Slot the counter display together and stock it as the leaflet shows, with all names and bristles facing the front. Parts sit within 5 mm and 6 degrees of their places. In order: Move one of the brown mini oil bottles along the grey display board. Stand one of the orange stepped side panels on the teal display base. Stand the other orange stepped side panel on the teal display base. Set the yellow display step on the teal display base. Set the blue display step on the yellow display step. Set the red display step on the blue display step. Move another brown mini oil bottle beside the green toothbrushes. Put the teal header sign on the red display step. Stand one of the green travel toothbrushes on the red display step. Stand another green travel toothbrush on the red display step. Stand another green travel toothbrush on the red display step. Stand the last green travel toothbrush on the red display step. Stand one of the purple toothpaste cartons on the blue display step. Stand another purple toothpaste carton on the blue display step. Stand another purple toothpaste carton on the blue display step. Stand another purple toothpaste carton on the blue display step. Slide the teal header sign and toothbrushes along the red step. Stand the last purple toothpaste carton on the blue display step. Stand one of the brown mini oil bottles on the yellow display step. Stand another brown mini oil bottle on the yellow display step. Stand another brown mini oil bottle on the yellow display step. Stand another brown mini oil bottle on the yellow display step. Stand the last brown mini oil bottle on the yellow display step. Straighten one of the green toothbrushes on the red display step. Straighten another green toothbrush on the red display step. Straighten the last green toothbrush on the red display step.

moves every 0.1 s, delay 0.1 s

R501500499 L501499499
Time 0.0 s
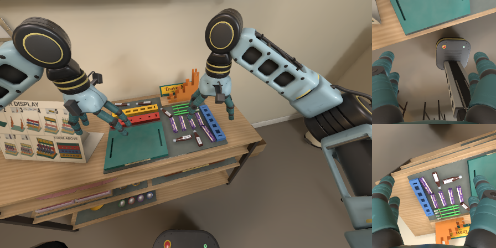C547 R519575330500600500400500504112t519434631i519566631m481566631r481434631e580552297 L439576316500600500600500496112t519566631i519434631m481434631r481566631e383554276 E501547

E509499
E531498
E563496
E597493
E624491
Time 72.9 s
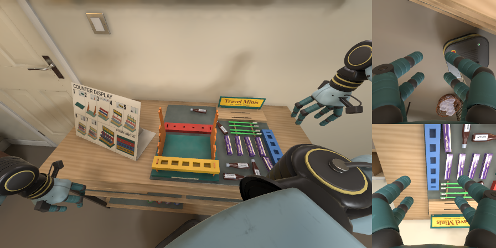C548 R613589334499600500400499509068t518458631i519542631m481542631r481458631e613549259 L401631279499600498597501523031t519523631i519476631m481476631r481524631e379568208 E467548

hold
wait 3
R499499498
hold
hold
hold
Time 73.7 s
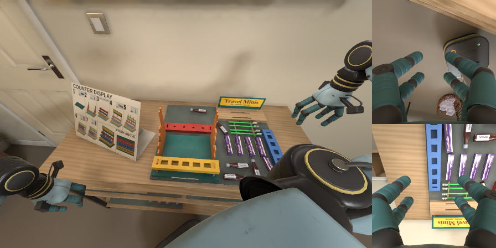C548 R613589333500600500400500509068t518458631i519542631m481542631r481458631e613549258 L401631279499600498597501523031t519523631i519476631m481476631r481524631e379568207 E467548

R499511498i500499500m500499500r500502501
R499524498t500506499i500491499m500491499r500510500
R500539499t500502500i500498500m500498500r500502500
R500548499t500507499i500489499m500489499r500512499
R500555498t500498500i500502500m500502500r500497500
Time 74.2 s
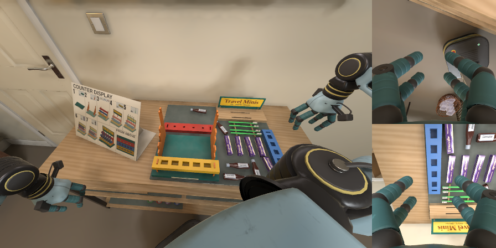C548 R613598334500600500400500509060t518461631i519538631m481538631r481463631e613550258 L401631279499600498597501523031t519523631i519476631m481476631r481524631e379568207 E467548

R500558498m500503500e501512499
R500559498
R500559498
R500556498
R499550498
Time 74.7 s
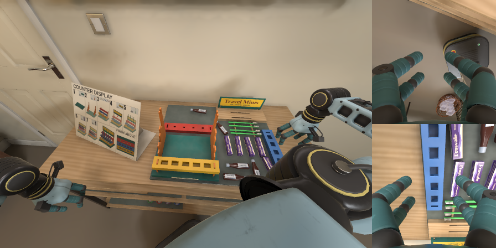C548 R613624333500600499400500509063t518460631i519539631m481540631r481460631e613554258 L401631279499600498597501523031t519523631i519476631m481476631r481524631e379568207 E467548

R499540499e500510508
R499529499
R500516499
R500507498
R500501498
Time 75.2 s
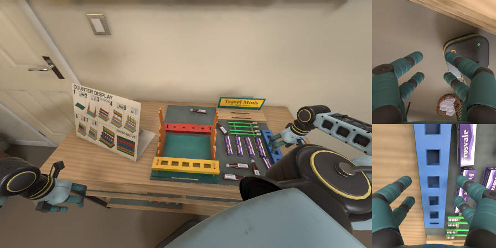C548 R613639333500600500400500509064t518460631i519539631m481540631r481460631e614558261 L401632279499600498597501523031t519523631i519476631m481476631r481524631e379569207 E467548

hold
hold
R500509501
R501518502500499501500
R501523503
R501522502
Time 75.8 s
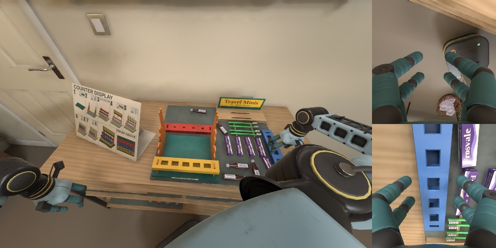C548 R613642334500600500400500509064t518460631i519539631m481540631r481460631e614559263 L401632279499600498597501523031t519523631i519476631m481476631r481524631e379569208 E467548

R500519500
R500515498
R500509498
hold
hold
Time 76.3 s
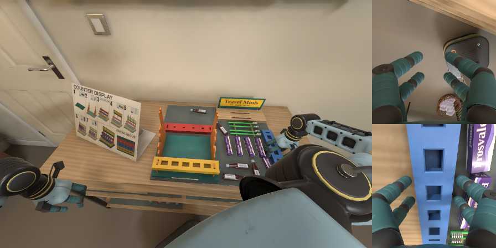C548 R613651334499600500400499508064t518460631i519539631m481540631r481460631e614560267 L401632279499600498597501523031t519523631i519476631m481476631r481524631e379569207 E467548

hold
Rt500506500i500494500m500494500r500506500
Rt500503500i500496500m500496500r500504500
Rt500512499i500482498m500482498r500518498
Rt500505500i500495500m500495500r500505500
Rt500505500i500500501m500499500r500501500
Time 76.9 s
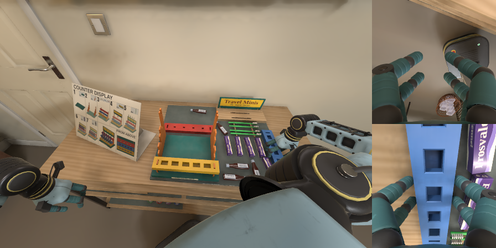C548 R613651334499600500400499509050t518466631i519533631m481533631r481467631e614560267 L401632279499600498597501523031t519523631i519476631m481476631r481524631e379569207 E467548

Rt500508499i500487498m500488498r500513498
Rt500518496i500471492m500471492r500530492
Rt500527491i500457482m500458483r500542483
R500498499t500527491
R500490499
R499480499m500459483e500499492
R499468499
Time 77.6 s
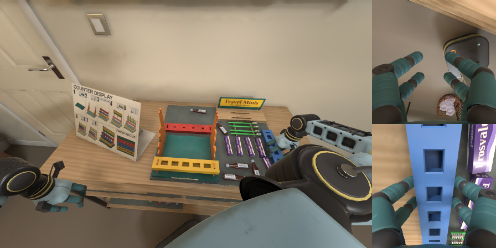C548 R613650334499600500400499509047t518469630i519532631m481532631r481468631e614560266 L401632279499600498597501523031t519523631i519476631m481476631r481524631e379569207 E467548

R499459498
R500451499
R500448499e500492487
R500453499
R500463498
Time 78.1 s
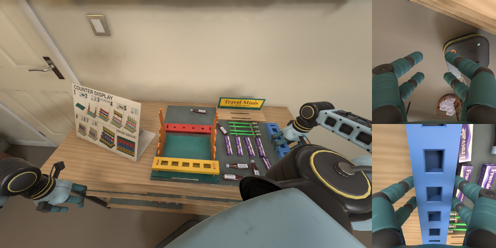C548 R613633335500600500400500508047t518469630i519532631m481532631r481468631e614557261 L401632279499600498597501523031t519523631i519476631m481476631r481524631e379569207 E467548

R500477498
hold
hold
hold
R499498500
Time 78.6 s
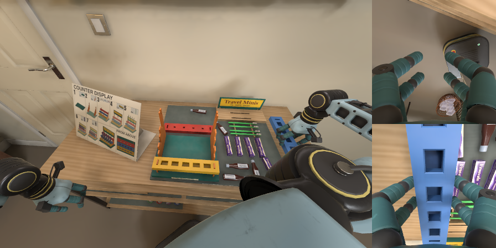C548 R613624334499600500400499508047t518469630i519532631m481532631r481468631e613556259 L401632279499600498597501523031t519523631i519476631m481476631r481524631e379569207 E467548

R492492504500498500500
R475478514500492500500
R448459525500484500500
R419442530500474500500e499486544 Le499500500
R395430523500466500500e495484554
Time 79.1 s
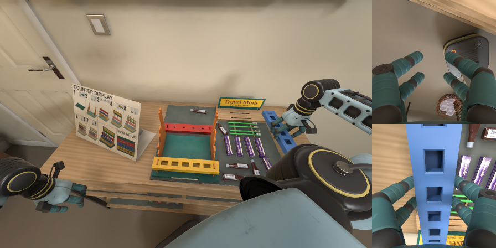C548 R602615341499600500400499497047t518469630i519532631m481532631r481468631e613554263 L401632279499600498597501523031t519523631i519476631m481476631r481524631e378569208 E467548

R381426506500459500500e491485558
R382429484500455501500e487490557
R398439467499455501500e484492552
R422453459499461501500e485497542
R449468464499470501500e488499530
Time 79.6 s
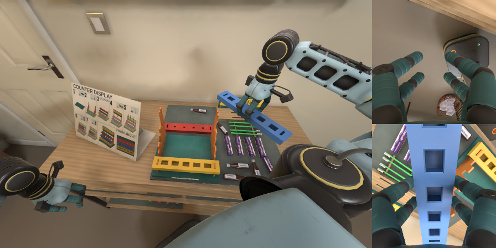C548 R556584339501600500420501440047t518469630i519532631m481532631r481469631e611548286 L402631279499600498597501523031t519523631i519476631m481476631r481524631e379568207 E467548

R472482476499482501500
hold
hold
R500499498
hold
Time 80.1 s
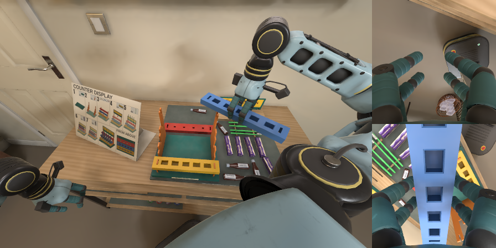C548 R545579332500600499434500425047t518469630i519532631m481532631r481468631e607548295 L401631279499600498597501523031t519523631i519476631m481476631r481524631e379568207 E467548

R500499498500500501500
R496502498500498501500
R487510498500494501500
R476519498500490501500
R465527497500486500500
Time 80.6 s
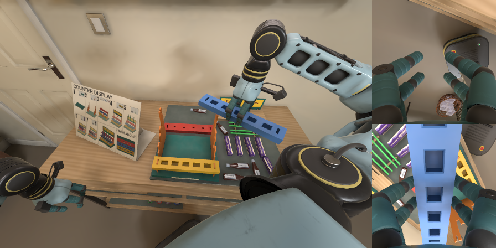C548 R543581332499600499437499422047t518469630i519532631m481532631r481468631e607548295 L401631279499600498597501523031t519523631i519476631m481476631r481524631e379568207 E467548

R458532496500483500500
R454535494501482500500
R453537492501482501500
R452537490500482501500
R453537490500481501500
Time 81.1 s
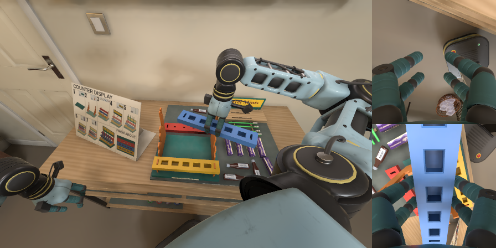C548 R525596330500600499458499409047t518469630i519532631m481532631r481468631e599552309 L402631279499600498597501523031t519523631i519476631m481476631r481524631e379568207 E467548

R452537492500481501500
R454537496501482501500
R459536500501484501500
R467533502501487501500
R477528502501490501500
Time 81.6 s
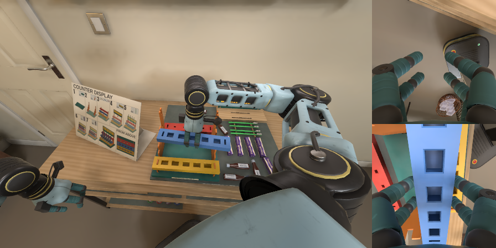C548 R506612329501600499484499401047t518469630i519532631m481532631r481468631e583563323 L402631279499600498597501523031t519523631i519476631m481476631r481524631e379568207 E467548

R486520500501493501500
R493510500
Rt500525493
hold
hold
hold
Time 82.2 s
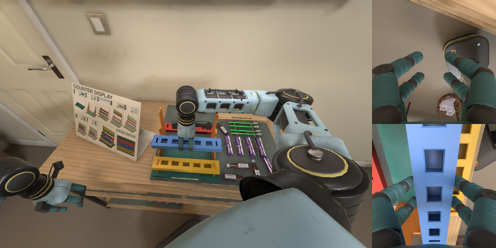C548 R500619330500600499492499400047t518469630i519532631m481532631r481468631e577568325 L402631279499600498597501523031t519523631i519476631m481476631r481524631e379568207 E467548

hold
R501499499
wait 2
R502502500
R503505500
R502507500
R501507500
R501507500
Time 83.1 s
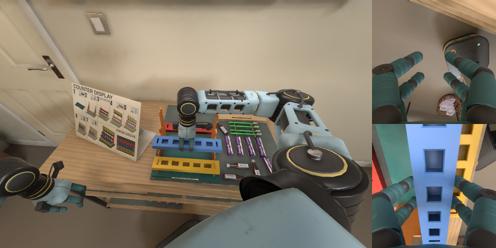C548 R501621330500600499492499400047t518469630i519532631m481532631r481468631e577568325 L402631279499600498597501523031t519523631i519476631m481476631r481524631e379568207 E467548

R501509499
R501511499
R501513499
R501513499
R501513499
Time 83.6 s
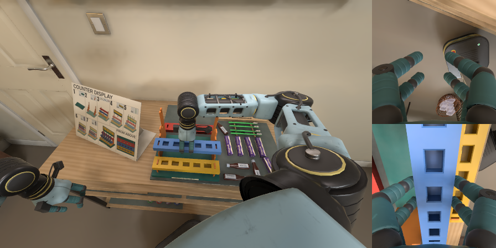C548 R501626330500600499492499400047t518469630i519532631m481532631r481468631e577570324 L402631279499600498597501523031t519523631i519476631m481476631r481524631e379568207 E467548

R501509499
hold
hold
R500501499t500519495i500467488m500468489r500532489
Rt500507499i500488498m500489498r500511498
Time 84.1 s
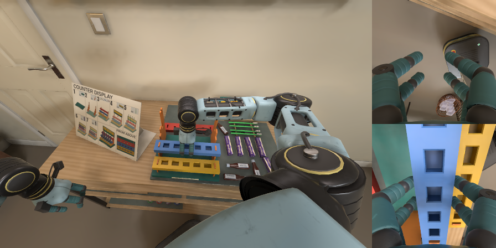C548 R501629331500600499492499400047t518469630i519532631m481532631r481468631e578571324 L402631279499600498597501523031t519523631i519476631m481476631r481524631e379568207 E467548

Rt500499500i500501500m500501500r500499500
Rt500497500i500503500m500503500r500497500
Rt500495500i500505500m500505500r500495500
Rt500491500i500509500m500510500r500490500
Rm500508500
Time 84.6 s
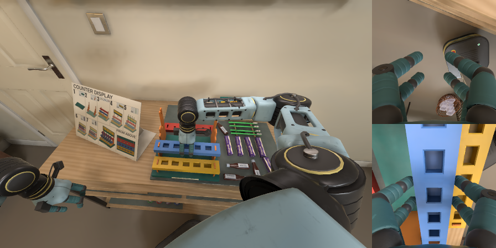C548 R501630330500600499492499400056t518464630i519536631m481536631r481464631e577571324 L402631279499600498597501523031t519523631i519476631m481476631r481524631e379568207 E467548

R501499499i500505500m500505500r500495500
hold
Rt500500501
R500497499
R500486499
R500473499
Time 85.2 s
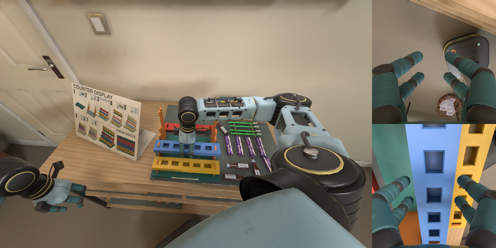C548 R501629330500600499492499400068t518458631i519542631m481542631r481458631e577571324 L402631279499600498597501523031t519523631i519476631m481476631r481524631e379568207 E467548

R501460500
R501454499
R501456499
R500464499
R500477499
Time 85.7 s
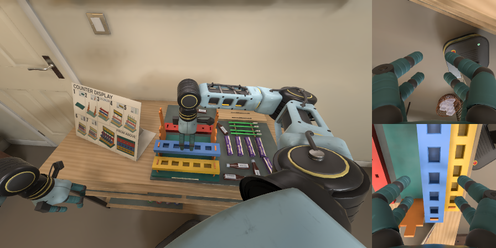C548 R501612330499600500492500400068t518458631i519542631m481542631r481458631e578566325 L402631279499600498597501523031t519523631i519476631m481476631r481524631e379568207 E467548

hold
hold
hold
hold
B499499503
B496496512
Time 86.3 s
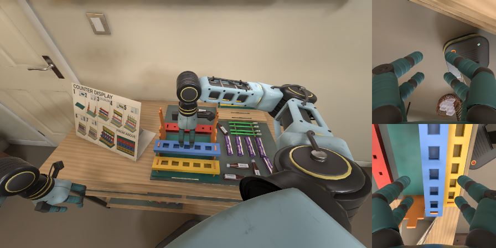C548 R501608330500600499492499400068t518458631i519542631m481542631r481458631e577565326 L402631279499600498597501523031t519523631i519476631m481476631r481524631e379568207 E467548

B491492525
B486488538
B481483550
B478480560
B476477567
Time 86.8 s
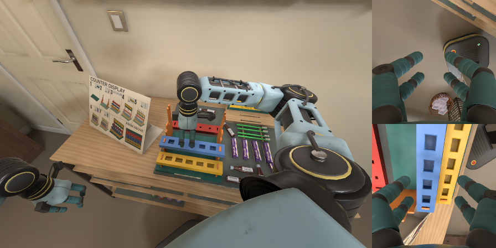C548 R501608330500600499492499400068t518458631i519542631m481542631r481458631e578565324 L402631278499600498597501523031t519523631i519476631m481476631r481524631e378568210 E467548

B474475573
B473474577
B473474577
B473474575
B474476572
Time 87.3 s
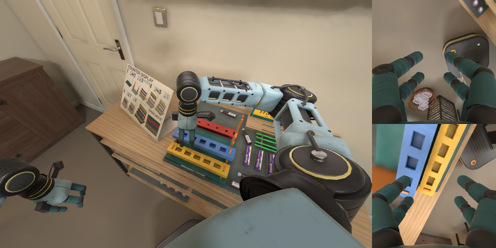C548 R501608330500600499492499400068t518458631i519542631m481542631r481458631e578565325 L402631279499600498597501523031t519523631i519476631m481476631r481524631e377568211 E467548

B477478566
B480481557
B483484546
B487489534
B492493521
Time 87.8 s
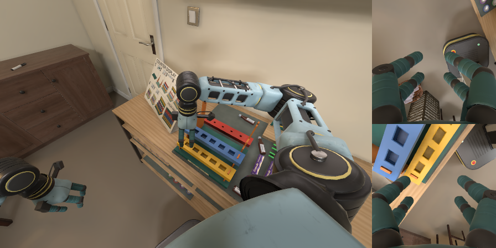C548 R501608331500600499492499400068t518458631i519542631m481542631r481458631e577565325 L401631279499600498597501523031t519523631i519476631m481476631r481524631e378568209 E467548

hold
hold
R501500501500501500500i500499500m500499500r500501500 B500500500
R512499506500505500500t500502500i500496500m500495500r500505500
R525499513500509500500t500509499i500486499m500486499r500514499
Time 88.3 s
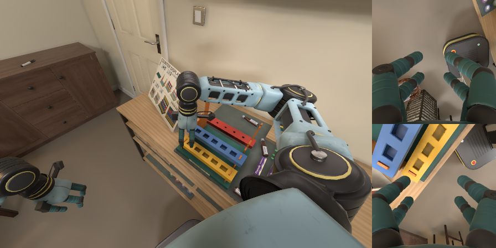C548 R502608331500600499491499400068t518458631i519542631m481542631r481458631e577565325 L402631279499600498597501523031t519523631i519476631m481476631r481524631e379568207 E467548

R539503523500513500500t500503500i500495500m500494500r500505500
R546509533501515500500t500499500i500502500m500502500r500498500
R550514540501516500500
R551515543501515500500t500498500
R552517542500514499500m500503500
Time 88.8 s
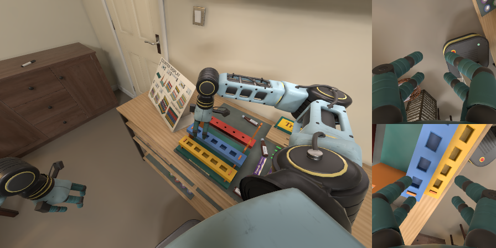C548 R518612343499600499471499404062t518460631i519539631m481538631r481462631e589561318 L402631279499600498597501523031t519523631i519476631m481476631r481524631e379568207 E467548

R552519540501513499500
R553522538501513499500
R553525536501513499500
R553529533501513500500
R552532530501513500500
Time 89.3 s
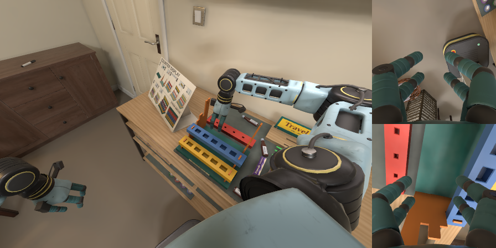C548 R541621360500600499453499412064t518460631i519540631m481540631r481460631e598556310 L402631279499600498597501523031t519523631i519476631m481476631r481524631e379568207 E467548

R548535526501514499500
R544537521501514499500
R534533516501513499500
R524526511501511499500
R513516505
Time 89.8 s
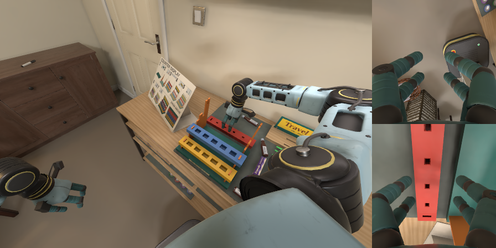C548 R561636370500600499436499423064t518460631i519540631m481540631r481460631e599556308 L401631279499600498597501523031t519523631i519476631m481476631r481524631e379568207 E467548

hold
R501502499
R500500499501500500500
hold
hold
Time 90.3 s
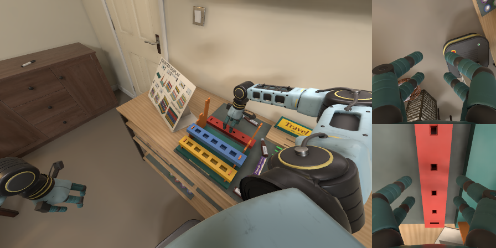C548 R563639372500600500433500426064t518460631i519540631m481540631r481460631e599557309 L401631279499600498597501523031t519523631i519476631m481476631r481524631e379568207 E467548

R499509499
R499518498
R499523498
R500521499
R500518499
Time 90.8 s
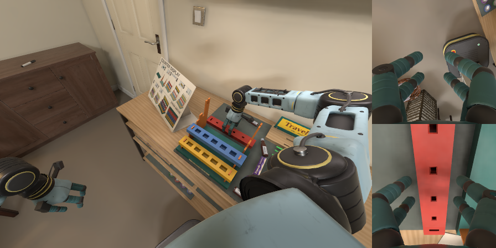C548 R563646371500600500433500426064t518460631i519540631m481540631r481460631e597560310 L401631279499600498597501523031t519523631i519476631m481476631r481524631e379568207 E467548

R500515499
R500510498
hold
hold
R500499499
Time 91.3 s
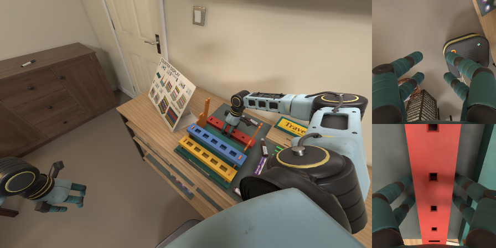C548 R563650371500600500433500426064t518460631i519540631m481540631r481460631e596561311 L401631279499600498597501523031t519523631i519476631m481476631r481524631e379568207 E467548

hold
Rt500506500i500494500m500494500r500506500
Rt500512500i500488500m500488500r500512500
Rt500502500i500495500m500495500r500505500
Rt500511498i500482497m500481497r500518497
Rt500520494i500469490m500469490r500531490
Rt500528491i500460484m500460484r500541484
R500497499
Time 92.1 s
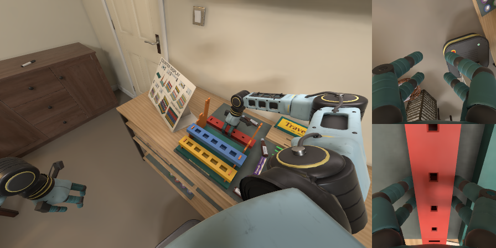C548 R563650371500600500433500426048t518468631i519532631m481532631r481468631e596561311 L401631279499600498597501523031t519523631i519476631m481476631r481524631e379568207 E467548

R500489499t500525492i500461484m500461484
R500480499
R500469498
R501459498
R503449499
